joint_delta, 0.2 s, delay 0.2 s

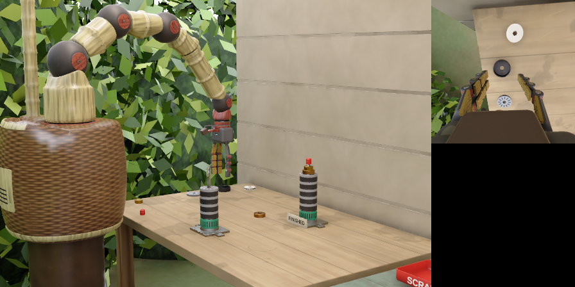R joints -14 56 27 57 0 41 17, 724 172 83, -1 -1 -100, -5 -100 1, 74. Torso joints 450. Base. Camera -653 -1913 581, 54 83 -15, 84 -54 -1

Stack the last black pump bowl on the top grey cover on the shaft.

R497525497481504491499500
